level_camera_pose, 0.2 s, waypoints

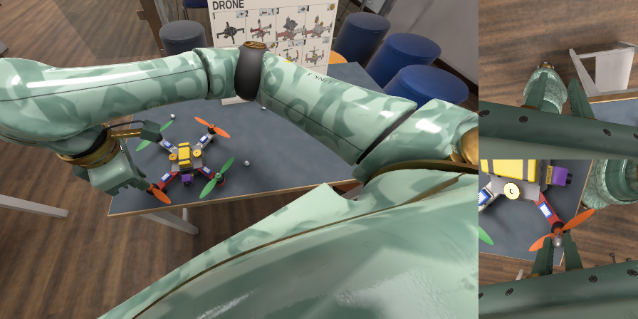R -218 331 136, 1 100 0, 57 0 -82, 17. L -490 313 -10, 0 100 0, 23 0 97, 33. Base. Head -29 60. Camera 436, 0 87 50, 100 0 0
R445583284501600500557500418017 L378578248500600500523500597033 B500500500 E500500

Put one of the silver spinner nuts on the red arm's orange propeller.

R445584284501600500557500418008 E501500
